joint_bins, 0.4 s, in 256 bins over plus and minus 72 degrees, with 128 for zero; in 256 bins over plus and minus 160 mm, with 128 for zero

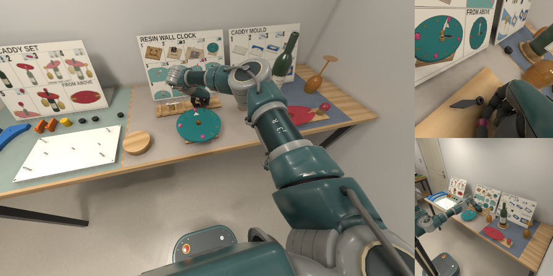R joints 95 9 -118 51 -102 89 -61, 696 -124 8, -1 -1 -100, 26 -97 0, 3, tips 18 33 106, 18 59 108, 7 43 68, -10 41 61, -21 41 55. Torso joints 580. Base. Head -14 53. Camera 127 -20 493, 58 -14 -80, -24 -97 0

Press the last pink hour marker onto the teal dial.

132 129 129 130 129 131 127 0 128 129 128 128 128 128 128 128 126 128 129 126 128 128 126 128 128 128 128 128 128
